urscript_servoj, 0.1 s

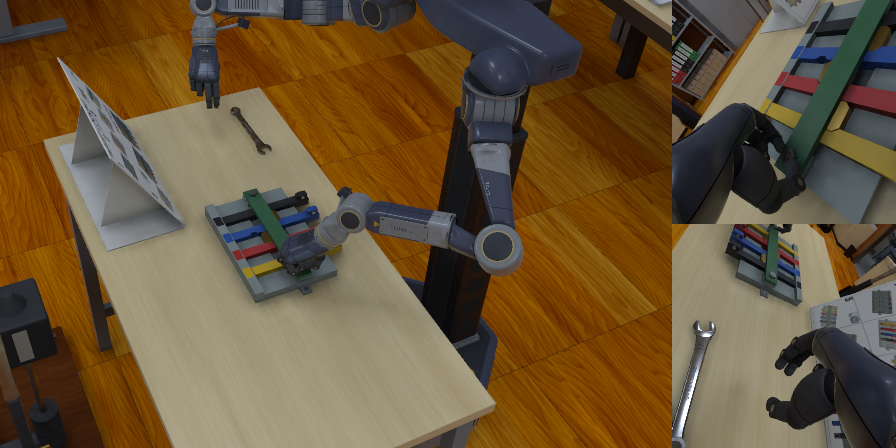R joints 76 64 -71 64 95 -91 -85, 443 -438 973, 0 0 -100, 36 93 0, 35, tips 14 22 124, 24 71 125, 7 71 126, -10 40 66, -22 39 59. L joints 62 56 -106 101 41 -48 20, 465 141 892, 0 0 -100, -85 53 0, 6, tips 25 -31 108, 18 -59 109, 7 -45 63, -10 -43 56, -22 -42 51. Torso joints 665. Base. Camera 1056 1321 2307, -36 -63 -69, -89 45 5
servoj([1.3280, 1.1191, -1.2371, 1.1132, 1.6666, -1.5940, -1.4861]) # right
rq_move(163) # right
set_thumb([0.014, 0.022, 0.124]) # right
set_index([0.024, 0.071, 0.125]) # right
set_middle([0.007, 0.071, 0.126]) # right
set_ring([-0.010, 0.040, 0.066]) # right
set_little([-0.022, 0.039, 0.059]) # right
servoj([1.0809, 0.9749, -1.8482, 1.7690, 0.7231, -0.8410, 0.3405]) # left
rq_move(240) # left
set_thumb([0.025, -0.031, 0.108]) # left
set_index([0.018, -0.059, 0.109]) # left
set_middle([0.007, -0.045, 0.063]) # left
set_ring([-0.010, -0.043, 0.056]) # left
set_little([-0.022, -0.042, 0.051]) # left
set_torso([0.665])
set_base([0.000, 0.000, 0.0000])

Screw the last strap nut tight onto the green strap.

servoj([1.3256, 1.1203, -1.2364, 1.1087, 1.6674, -1.5945, -1.4877]) # right
set_thumb([0.015, 0.021, 0.124]) # right
set_index([0.024, 0.070, 0.125]) # right
set_little([-0.021, 0.040, 0.059]) # right
servoj([1.0654, 0.9884, -1.8531, 1.7652, 0.7328, -0.8292, 0.3453]) # left
rq_move(255) # left
set_thumb([0.022, -0.043, 0.101]) # left
set_index([0.020, -0.048, 0.102]) # left
set_little([-0.021, -0.041, 0.052]) # left
set_base([0.000, 0.000, -0.0004])
